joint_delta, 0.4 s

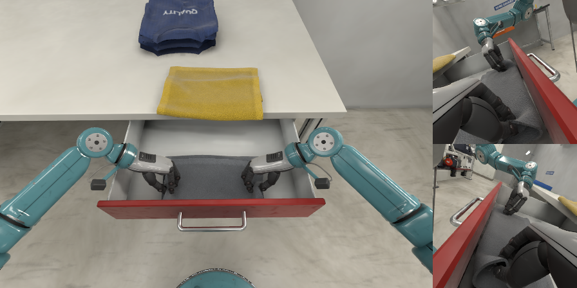R joints 33 34 -37 98 81 -72 -40, 406 -107 689, -30 19 -94, 25 96 11, 3, tips 14 38 123, 21 56 125, 4 56 124. L joints 30 36 -33 99 83 -74 -42, 404 132 690, -29 -20 -94, -27 96 -11, 2, tips 15 -35 126, 21 -52 126, 5 -52 126. Torso joints 199. Base. Head 0 56. Camera 187 0 1239, 56 0 -83, 0 -100 0

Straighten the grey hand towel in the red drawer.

R503508500500503491498511t501492501i500508501m500508501 L502508501501502492499499t501498498i500494499m499494499 B500500500 E500499
